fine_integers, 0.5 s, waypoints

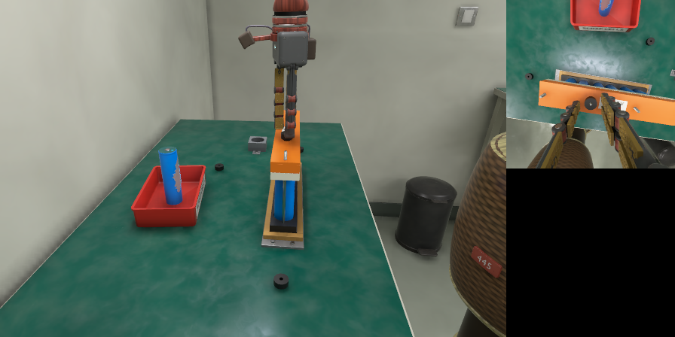R 512 -255 210, -1 0 -100, -13 -99 0, 41. Base. Camera 725 379 444, -19 -87 -45, -98 22 -1
51219,-25538,20983,-31342,2125,149,4147,0,0,0

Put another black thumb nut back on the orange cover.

53949,-17516,24569,-29652,-10406,194,4743,4,4,1
